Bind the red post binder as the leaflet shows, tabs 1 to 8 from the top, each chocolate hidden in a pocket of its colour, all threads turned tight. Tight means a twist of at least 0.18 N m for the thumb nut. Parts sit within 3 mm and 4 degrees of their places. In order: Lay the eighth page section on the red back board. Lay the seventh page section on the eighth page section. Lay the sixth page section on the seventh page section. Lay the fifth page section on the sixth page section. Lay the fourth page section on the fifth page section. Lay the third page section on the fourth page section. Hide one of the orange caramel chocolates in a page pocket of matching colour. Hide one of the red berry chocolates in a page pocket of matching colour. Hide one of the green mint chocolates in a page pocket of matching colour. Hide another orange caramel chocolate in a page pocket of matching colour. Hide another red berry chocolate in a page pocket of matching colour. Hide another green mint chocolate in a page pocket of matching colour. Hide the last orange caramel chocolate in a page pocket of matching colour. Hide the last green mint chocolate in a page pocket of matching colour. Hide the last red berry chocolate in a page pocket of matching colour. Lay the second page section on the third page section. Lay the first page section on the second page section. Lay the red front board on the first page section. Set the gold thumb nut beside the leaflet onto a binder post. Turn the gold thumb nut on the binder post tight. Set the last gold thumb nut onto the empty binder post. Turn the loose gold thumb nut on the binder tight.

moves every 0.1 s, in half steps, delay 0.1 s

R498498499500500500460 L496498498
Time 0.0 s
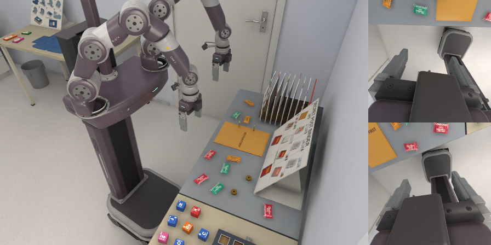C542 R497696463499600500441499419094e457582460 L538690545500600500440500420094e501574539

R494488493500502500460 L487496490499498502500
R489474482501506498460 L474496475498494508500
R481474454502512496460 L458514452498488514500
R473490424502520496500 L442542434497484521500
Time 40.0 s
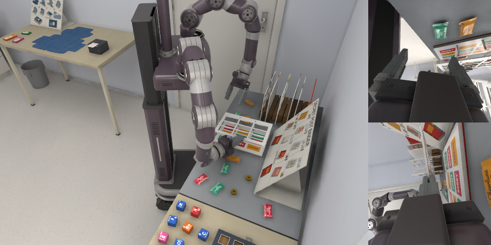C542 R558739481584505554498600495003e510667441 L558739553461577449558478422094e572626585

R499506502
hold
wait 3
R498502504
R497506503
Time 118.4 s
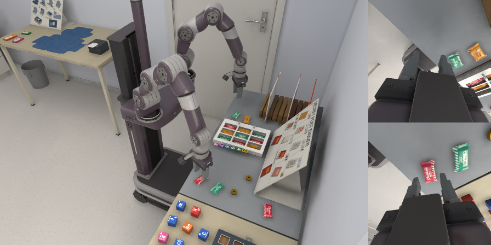C542 R506748437500600500561500421046e483631464 L567741572500600500519500402046e530625580

R497530501498498499500
R497536501500496500500
R497534501
R497526501
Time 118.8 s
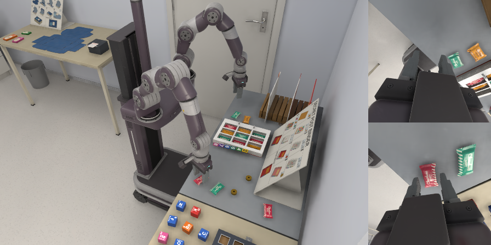C542 R505755437500600501562501422046e485634461 L567741572500600500519500402046e530625580

R499518502
R499510502498500499500
hold
hold
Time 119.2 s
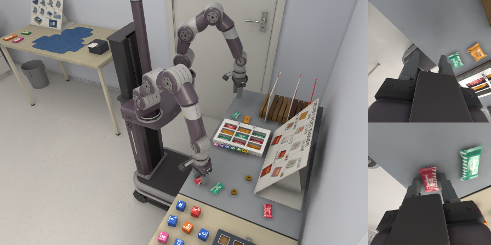C542 R505758437500600500562500422046e487638459 L567741572500600500519500402046e530625580

hold
R499498502500500500483
hold
hold
hold
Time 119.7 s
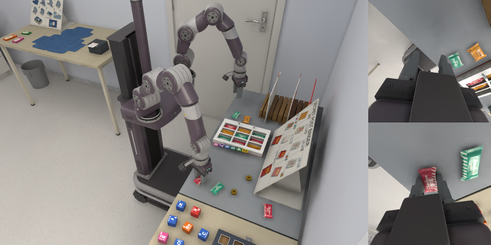C542 R505758437500600500562500422032e487638459 L567741572500600500519500402046e530625580

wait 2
R501472503
R507448510500506500500
R535450538500524500500
R565464569500544500500
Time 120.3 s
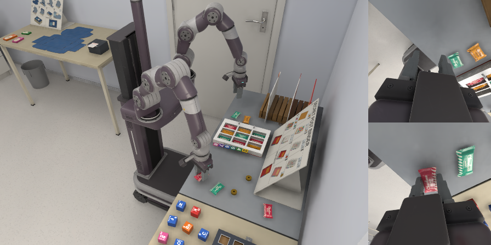C542 R507752439500600500559500419032e485634462 L567741572500600500519500402046e530625580

R582478584501554498500
R586488590501556498500
R586490590503556499500
R586490590503558499500
